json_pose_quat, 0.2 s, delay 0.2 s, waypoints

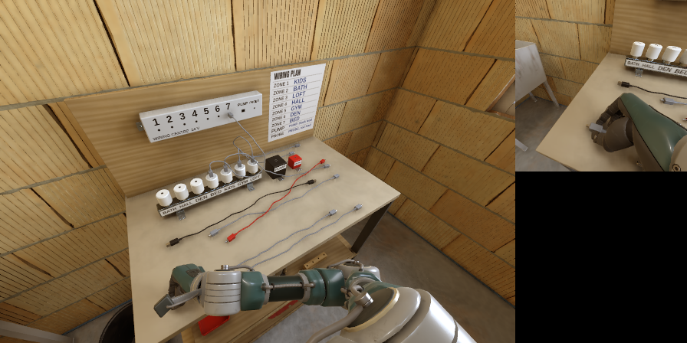R 384 45 15, 2 54 -84, 100 -5 0, 3, tips 16 33 125, 16 59 127, 6 44 74, -10 40 66, -21 39 59. Base. Head -33 41. Camera 122 -49 599, 64 -41 -65, -54 -84 0
{"arm": {"position": [0.384, 0.045, 0.015], "rotation": [0.195, -0.696, -0.660, -0.203], "gripper": 0.003, "thumb": [0.016, 0.033, 0.125], "index": [0.016, 0.059, 0.127], "middle": [0.006, 0.044, 0.074], "ring": [-0.010, 0.040, 0.066], "little": [-0.021, 0.039, 0.059]}, "base": [0.000, 0.000, 0.000], "head": [-0.574, 0.710]}

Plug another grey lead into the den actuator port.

{"arm": {"position": [0.392, 0.040, 0.085], "rotation": [0.163, -0.678, -0.690, -0.194], "gripper": 0.000, "thumb": [0.016, 0.042, 0.122], "index": [0.017, 0.050, 0.123], "middle": [0.006, 0.044, 0.069], "ring": [-0.010, 0.040, 0.061], "little": [-0.021, 0.039, 0.056]}, "base": [0.000, 0.000, 0.001], "head": [-0.572, 0.710]}
